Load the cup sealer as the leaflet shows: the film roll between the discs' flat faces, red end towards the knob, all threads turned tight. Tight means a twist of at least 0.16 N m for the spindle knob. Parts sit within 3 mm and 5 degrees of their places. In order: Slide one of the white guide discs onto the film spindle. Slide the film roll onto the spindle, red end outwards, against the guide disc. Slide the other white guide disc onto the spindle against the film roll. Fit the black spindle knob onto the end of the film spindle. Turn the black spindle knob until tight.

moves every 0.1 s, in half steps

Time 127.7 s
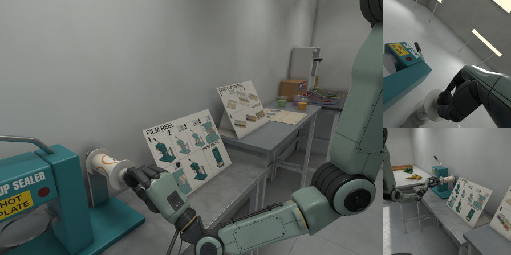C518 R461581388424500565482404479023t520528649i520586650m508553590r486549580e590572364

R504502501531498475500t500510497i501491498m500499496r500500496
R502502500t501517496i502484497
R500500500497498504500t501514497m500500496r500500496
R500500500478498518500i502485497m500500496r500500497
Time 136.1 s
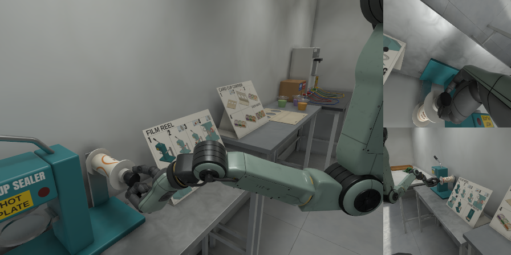C518 R461582388423500564479594474025t519525649i520584650m508555576r486552568e591573363

R498500500575500436500t500494500i500507500m500499504r500498503
R498500500579502433500t500494500i499508500m500498508r500497507
R500498502579502433500t500497500i499505500m500498509r500497508
R500498502580502431500m499499508r500498507
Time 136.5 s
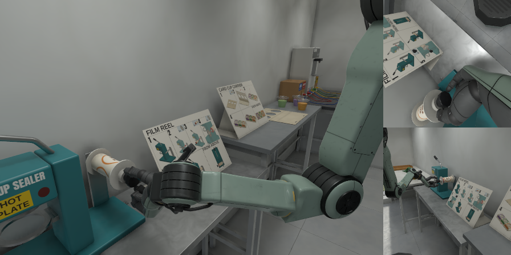C518 R461582388423500564527591532033t519520649i520592650m508552583r487549574e576570359

R500498500582502432500t500501500m499500505r500499505
R500498500582502432500m500500503
R500498500580502431500m500500502r500500502
R500498500579500433500
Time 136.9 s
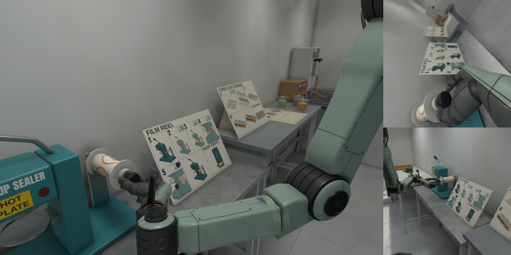C518 R461582388423501564559541570033t519520649i520592650m508552588r487548579e566567354

R500500502579500433500
R500500502579500433500
R500500502581500434500
R500500500581500434500
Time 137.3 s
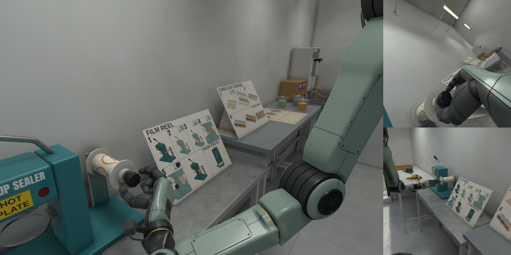C518 R461581388424500565557453567032t519520649i520592650m508552589r487548579e564566354

R500500502579498433500
R502502502580498431500t500501500i500498500
R504502501581498434500t500505500i500495500
R502500500579498433500t500508500i500492500
